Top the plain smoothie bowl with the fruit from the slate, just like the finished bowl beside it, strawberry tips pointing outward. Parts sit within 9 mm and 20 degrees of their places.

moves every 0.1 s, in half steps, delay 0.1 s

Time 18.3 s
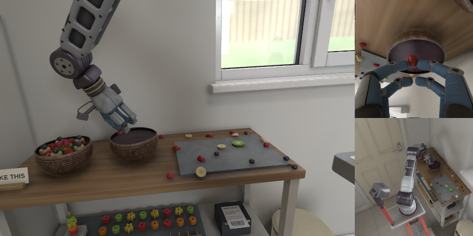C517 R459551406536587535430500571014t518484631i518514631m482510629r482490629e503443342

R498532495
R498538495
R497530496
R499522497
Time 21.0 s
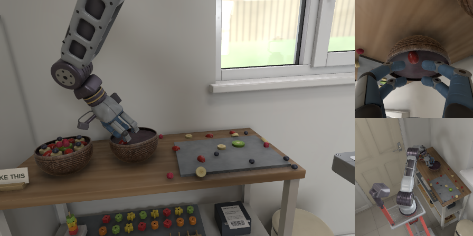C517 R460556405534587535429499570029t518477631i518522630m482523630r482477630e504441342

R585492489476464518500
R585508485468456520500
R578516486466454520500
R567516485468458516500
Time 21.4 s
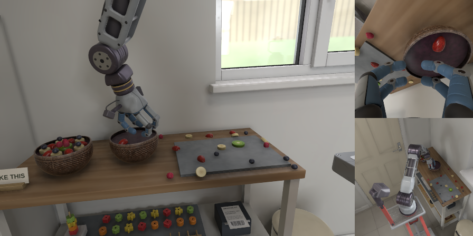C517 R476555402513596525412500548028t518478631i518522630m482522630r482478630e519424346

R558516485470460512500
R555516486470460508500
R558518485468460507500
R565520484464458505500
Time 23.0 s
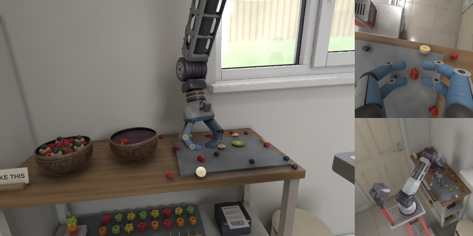C517 R519568392509594467404500472027t518478631i518522630m482522630r482478630e539430368

R500534496502502501500
R502538496503504499500
R502532496
R499522497
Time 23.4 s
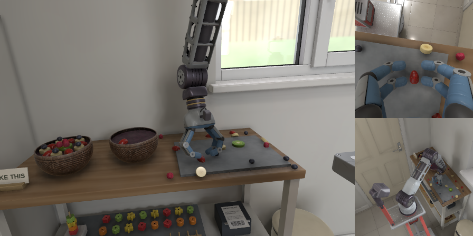C517 R519575391509594468404501474027t518478631i518522630m482522630r482478630e538434370

R500512500
R500506500
hold
hold
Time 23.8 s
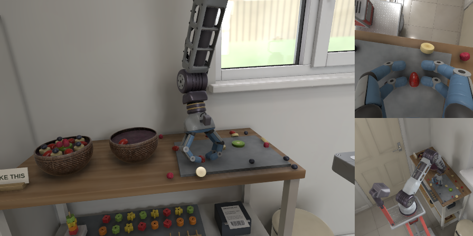C517 R519577391509594468404501474027t518478631i518522630m482522630r482478630e537435370

hold
Rt500503499i500497500m500497500r500503500
Rt500505499i500495500m500495500r500505500
hold
Rt500503500i500495500m500495500r500505500
Rt500502500i500496500m500496500r500504500
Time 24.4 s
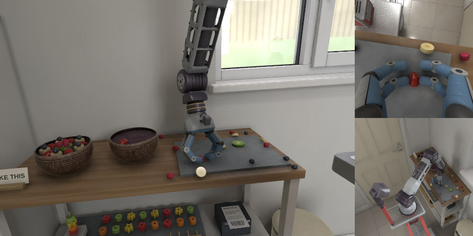C517 R519577391509594468404501474018t518483630i518517630m482517630r482483630e537435370

Rt500502500
Rt500499500i500499500m500499500r500501500
Rt500500499i500498499m500497499r500503499
hold
Rt500502500i500497499m500496499r500504499
Rt500501500m500496498r500504498
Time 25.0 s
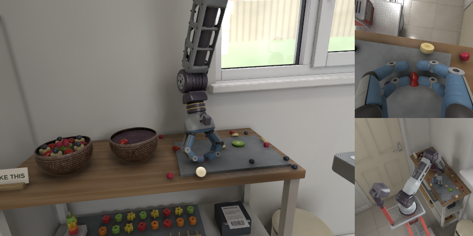C517 R519577391509594468404501474011t518485630i518512629m482515631r482485631e537435370

R500498500
R500492500
R497480501
R488462501500496500500
R474442503500492500500
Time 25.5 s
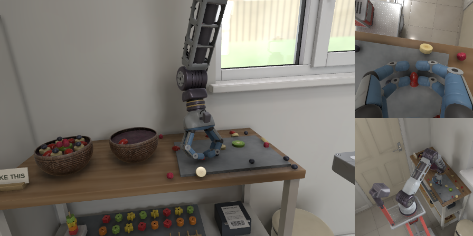C517 R519574391509594468404500473011t518485630i518511629m482515631r482485631e538434369

R455430505500488500500
R436432509498482499500
R420442511498478499500
R412456514500476500500
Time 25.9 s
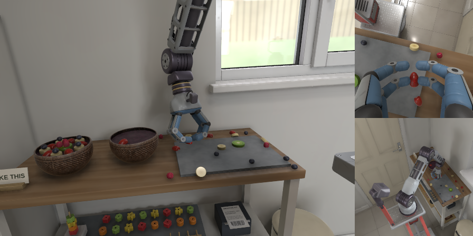C517 R505558393514594469408501461011t518485630i518511629m482515631r482485631e533427362

R405468513500474500500
R401480513500474500500
R405490513499478502500
R413496512499484502500
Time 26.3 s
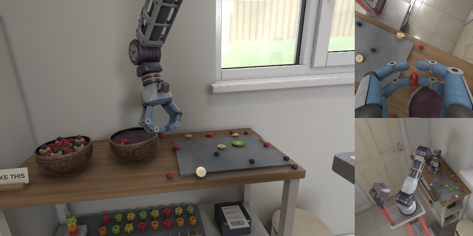C517 R487553395519594472416501446011t518485630i518511629m482515631r482485631e525432359

R427500510500490500500
R446502506500494500500
R471504504
R488502501
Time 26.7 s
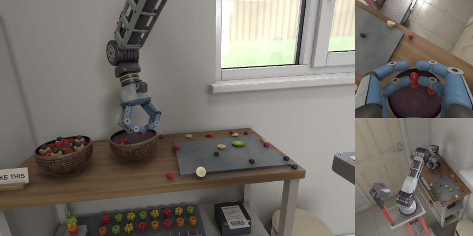C517 R473554397521594473420500440011t518485630i518511629m482515631r482485631e516442358

R497500501
hold
hold
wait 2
R500500500500498500500
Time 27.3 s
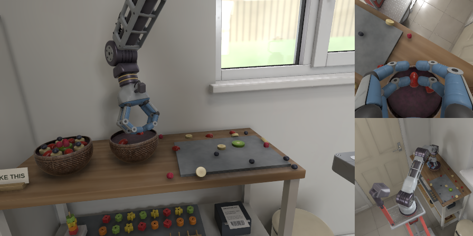C517 R473554397520594473420500440011t518485630i518511629m482515631r482485631e516442358

hold
hold
R499516502
R501530503
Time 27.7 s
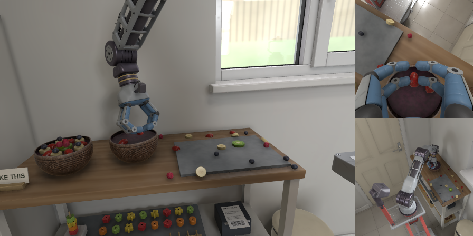C517 R473554397521594473420500440011t518485630i518511629m482515631r482485631e516442358

R502534501
R502528501
R500520500
R500514500
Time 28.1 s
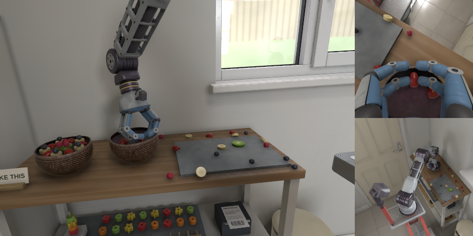C517 R473560397521594473420500440011t518485630i518511629m482515631r482485631e515447359

Rt500499500i500502500m500499499r500501499
Rt500496501i500506501m500503500r500497500
Rt500495501i500509501m500505500r500495500
Rt500495501i500508501m500506500r500494500
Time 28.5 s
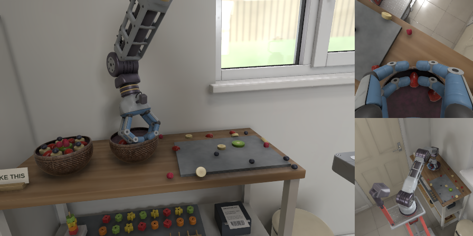C517 R473562397521594473420500440016t518483630i518514630m482516630r482484630e515448360

Rm500504500r500496500
Rt500499500
hold
hold
hold
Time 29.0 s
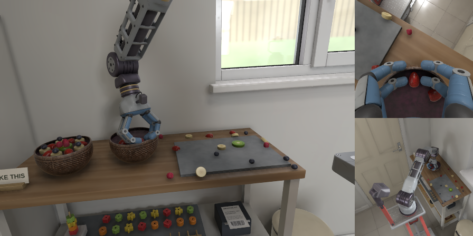C517 R473562397521594473420500440026t518479630i518521630m482521630r482479630e515448360

R500484500
R505468503t500499500i500501500m500501500r500499500
R524460514501498503500
R547462527503494504500
R568478539506490505500
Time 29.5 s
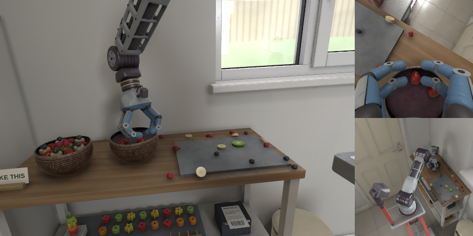C517 R476555399520594474421500439027t518478630i518522630m482522631r482478631e519441360

R578502546508488506500
R580526547508486506500
R575540542508486506500
R564548537506490505500
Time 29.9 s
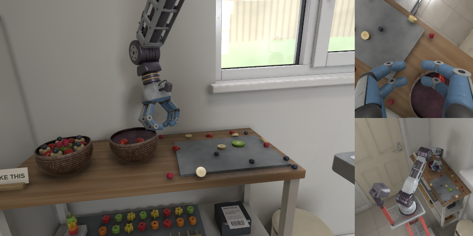C517 R491556408518596480426500433027t518478630i518522630m482522631r482478631e526436363

R553550529505492504500
R530548516
R508538506
R497522501
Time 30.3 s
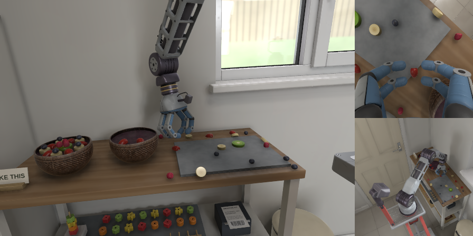C517 R502567414516597484430500428028t518478630i518522630m482522631r482478631e530440368

hold
hold
hold
R500516500
R498532499
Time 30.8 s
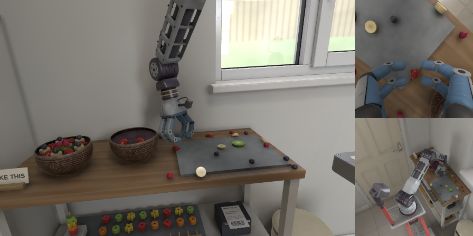C517 R501569414516597484430500428028t518478630i518522630m482522631r482478631e530441369

R498538499500502500500
R499530497
R501522498
R500514500
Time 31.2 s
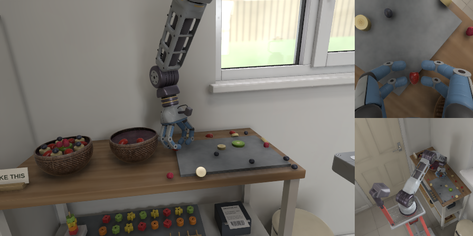C517 R501576414516597484430500429028t518478630i518522630m482522631r482478631e528446370

hold
hold
hold
Rt500504500i500497500m500497500r500503500
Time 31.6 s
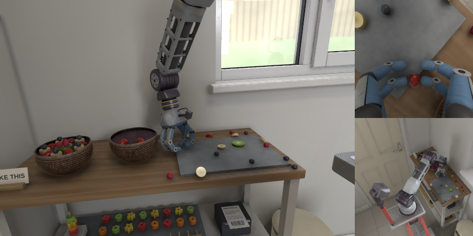C517 R501578414516597484430500429028t518478630i518522630m482522631r482478631e528447371

Rt500505500i500495500m500495500r500505500
Rt500505500
Rt500503500i500495500m500495500r500505500
Rt500502500i500496500m500496500r500504500
Rt500502500
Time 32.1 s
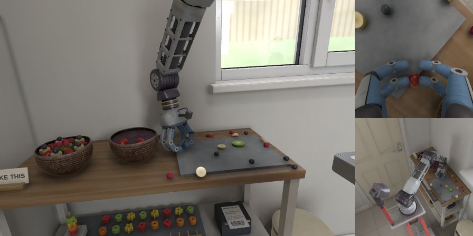C517 R501577414516597484430500429017t518484630i518516630m482516631r482484631e528447371

Rt500499499i500498499m500498499r500502499
Rt500499499i500498498m500497498r500503498
Ri500499499
R500498500
R500488500
R502470501
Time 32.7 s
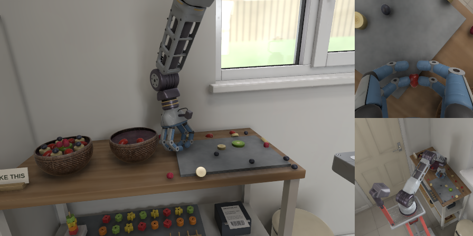C517 R501577414516597484430500429014t518483629i518514629m482515630r482485630e528446370

R499448502500502500500
R493428501500508500500
R479424501500518500500
R463432504500528500500
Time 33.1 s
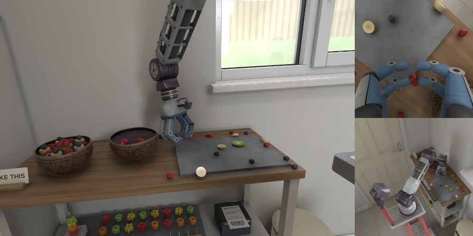C517 R501567414515598484428500431014t518483629i518514629m482515630r482485630e530440368

R449450505500534500500
R445464505500536500500
R442476506500538500500
R442484506500538500500
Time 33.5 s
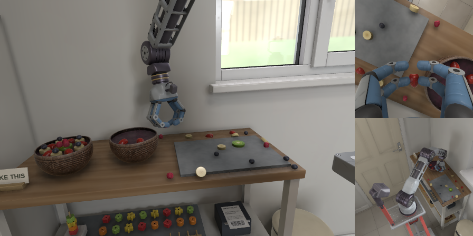C517 R489555415511598481412500452014t518483629i518514629m482515630r482485630e528438366

R441492508500538500500
R438494509500538500500
R434500509500536500500
R427502510500536500500
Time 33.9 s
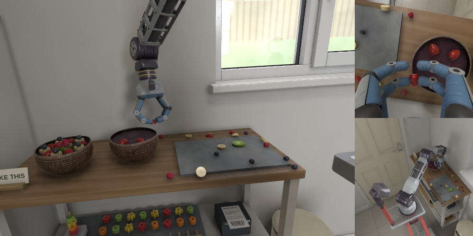C517 R476553417505598479402501479014t518483629i518514629m482515630r482485630e523445366

R433506510500530500500
R447506508499520502500
R467504504499510502500
R486502502
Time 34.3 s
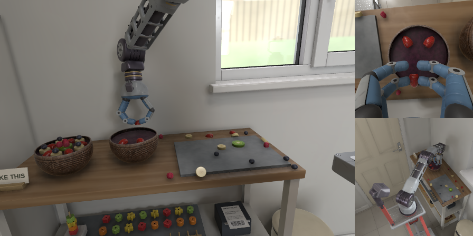C517 R464554418501597478400501497014t518483629i518514629m482515630r482485630e519454366

hold
hold
hold
hold
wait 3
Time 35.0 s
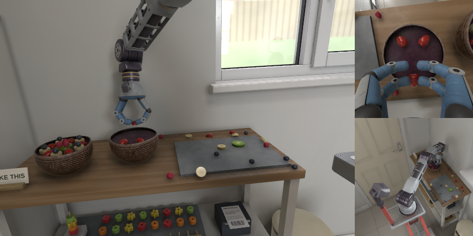C517 R462554419500597477400500498014t518483629i518514629m482515630r482485630e519455367

hold
R499516502500502500500
R499532502
R500538500500502500500
R500530500502502501500
R499520502
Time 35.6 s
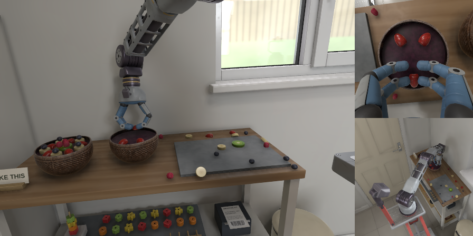C517 R462560419500597478400500500014t518483629i518514629m482515630r482485630e518459367

R500512500
R500506500t500499500i500501500m500499499r500501499
Rt500497501i500505501m500503500r500497500
Rt500496501i500507501m500505500r500495500
